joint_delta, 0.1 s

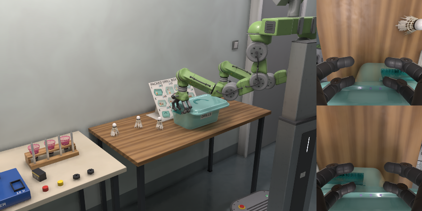R joints -33 7 45 57 49 -135 -106, 497 65 136, 6 1 -100, -99 -16 -6, 46, tips 18 -31 131, 18 31 130, -18 31 130, -18 -31 131. L joints 39 -9 59 61 130 137 -81, 430 467 138, 6 1 -100, 99 16 6, 47, tips 19 31 131, 18 -31 131, -18 -32 131, -18 31 130. Torso joints 774. Base. Camera -1054 1473 791, 83 -46 -32, -49 -87 -1

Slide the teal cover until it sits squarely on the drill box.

R503525496477506494502501t500500500i500500500m500501500r500500500 L488523498479491509505501t500500500i500500500m500500500r500500500 B500500500
